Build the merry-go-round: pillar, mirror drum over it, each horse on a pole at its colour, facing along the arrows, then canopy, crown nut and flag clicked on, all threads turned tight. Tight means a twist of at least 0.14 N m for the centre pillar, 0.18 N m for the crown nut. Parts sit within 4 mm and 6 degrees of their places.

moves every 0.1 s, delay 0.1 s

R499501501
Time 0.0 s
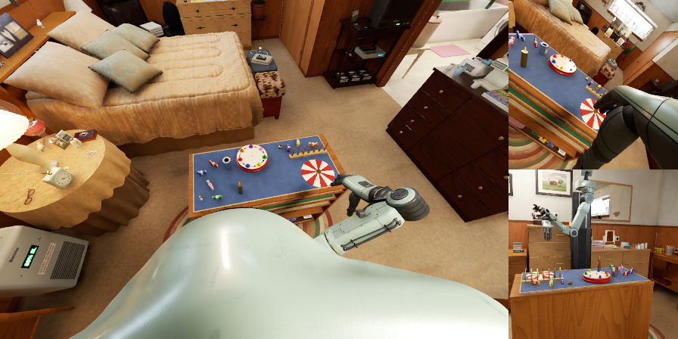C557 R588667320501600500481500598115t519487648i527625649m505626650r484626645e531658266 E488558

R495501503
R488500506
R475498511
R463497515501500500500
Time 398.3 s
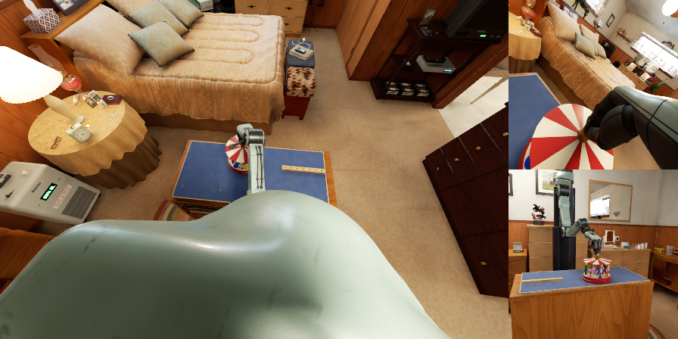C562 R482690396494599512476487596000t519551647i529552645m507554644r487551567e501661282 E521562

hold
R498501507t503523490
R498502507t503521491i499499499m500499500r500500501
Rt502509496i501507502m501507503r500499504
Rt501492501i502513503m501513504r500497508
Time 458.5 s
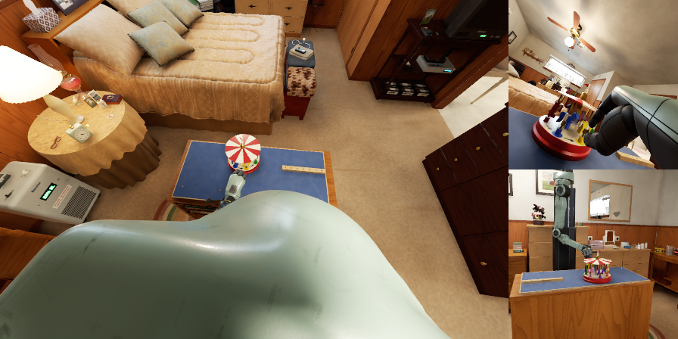C562 R474714357518565574530425559004t519540648i521573650m508552589r487548579e511665239 E521562

R484503506497485473500
R485504508498486473500
R486505509499488472500
R488506510499489473500
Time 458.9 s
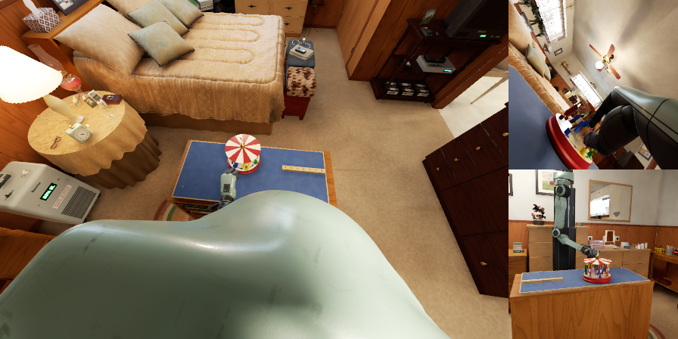C562 R468714359528559576484425564004t519539648i521573650m508552589r487548579e511665239 E521562

R489507511498490473500
R490506511498492474500
R492506511499494476500
R494507510498495477500
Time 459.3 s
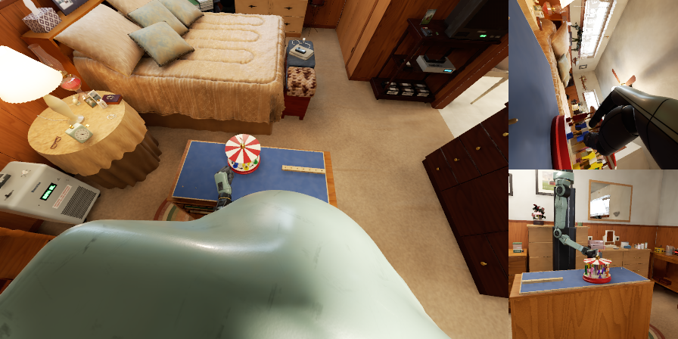C562 R463715364539547579446442561004t519539648i521573650m508552589r487548579e508665242 E521562

R494506510498496478500
R495506509498497480500
R496506508497498481500
R496506508497498482500
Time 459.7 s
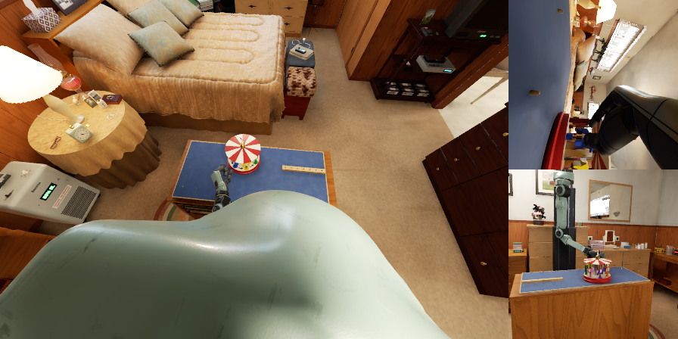C562 R461717367549534581427465559004t519539648i521573650m508552589r487548579e505666246 E521562

R497505508497499485500
R499504506498500491500
hold
hold
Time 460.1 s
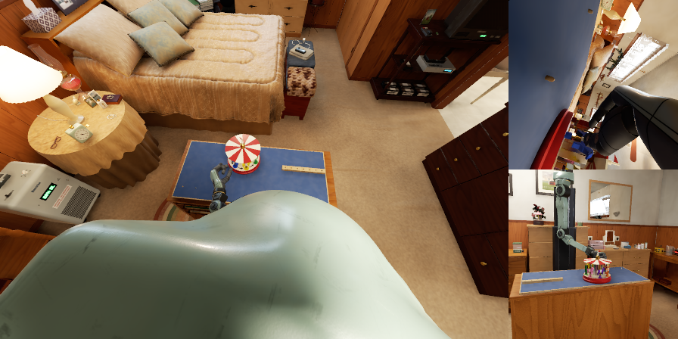C562 R460718370554525580420485559004t519539648i521573650m508552589r487548579e502666250 E521562

hold
hold
R500502501
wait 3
R503502505500499500500
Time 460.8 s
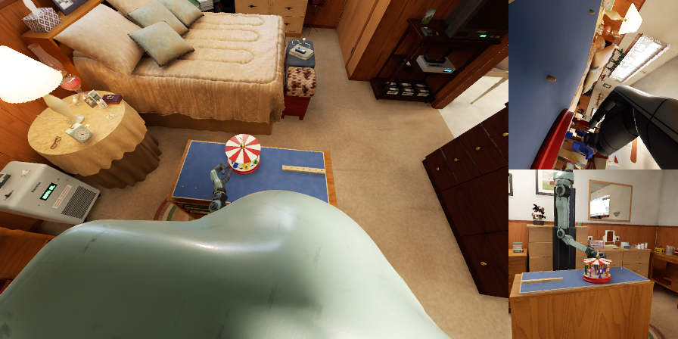C562 R460718370554525580420485559004t519539648i521573650m508552589r487548579e502666249 E521562

R506503508
R507503509
R506502508
R505501508
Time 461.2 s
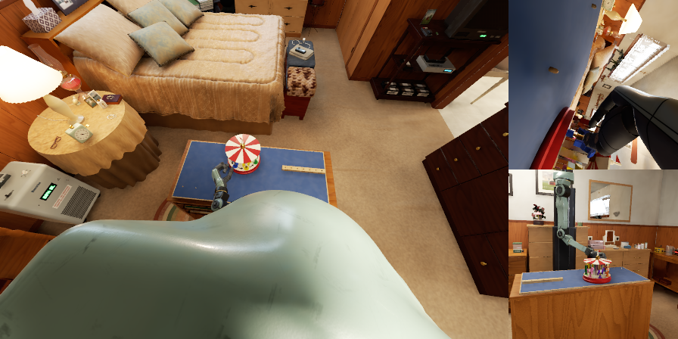C562 R462718372554525581420485558004t519539648i521573650m508552589r487548579e502666250 E521562

R505501507
R504502506
R502503504
R501502504
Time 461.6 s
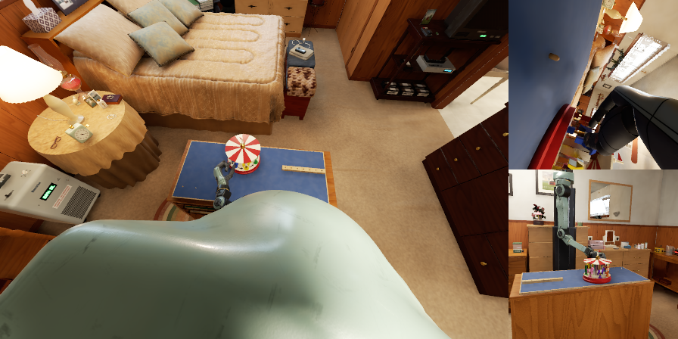C562 R464718375554525581420485558004t519539648i521573650m508552589r487548579e502666251 E521562

R502502504
R502502503
R502502503
R502502504
